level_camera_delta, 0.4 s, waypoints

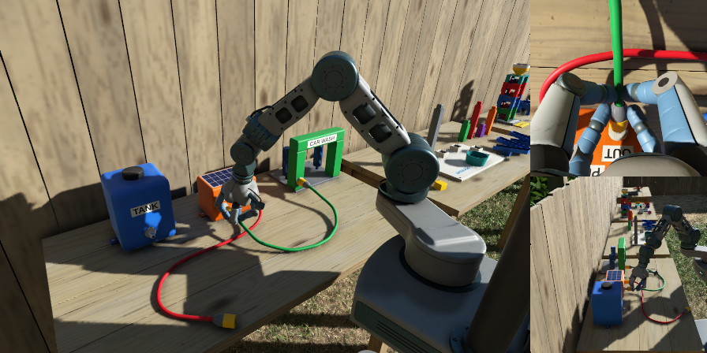R -86 576 849, -16 97 21, -98 -18 12, 22, tips 0 -14 152, 16 0 153, 0 27 157, -25 0 157. Base. Camera 630, 0 45 89, 100 -1 0

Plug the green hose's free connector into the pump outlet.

R484500522500500500485t500524483i460500466m500446456r551500457 B500500501
